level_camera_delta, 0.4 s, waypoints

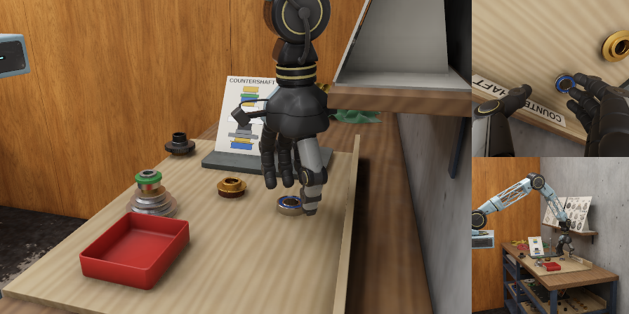R 98 299 617, 6 100 2, -23 -1 97, 71, tips 0 -48 176, 30 51 178, 0 46 178, -30 46 178. Camera 373, -1 37 93, 100 2 0

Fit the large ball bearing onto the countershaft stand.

R499508505500499502501t500501500i500496500m500501500r500500500
